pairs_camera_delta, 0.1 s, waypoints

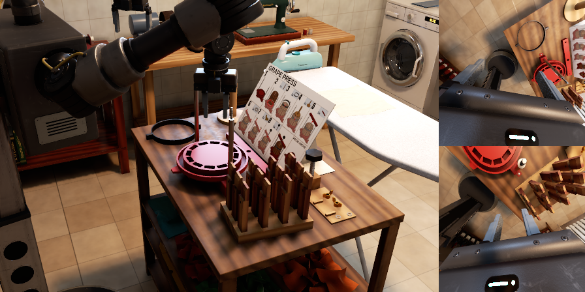R -10 -90 1267, -1 87 49, 100 5 -7, 41. L -302 -407 1628, -1 87 50, 96 15 -24, 110. Base. Camera 1681, 1 -87 -50

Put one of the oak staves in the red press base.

R: position x=+33 y=+75 z=+24 rotation rx=-0.4 ry=+41.3 rz=+23.2 | L: position x=+1 y=+0 z=+0 | base forward=+0 left=+0 turn_left=+0.0
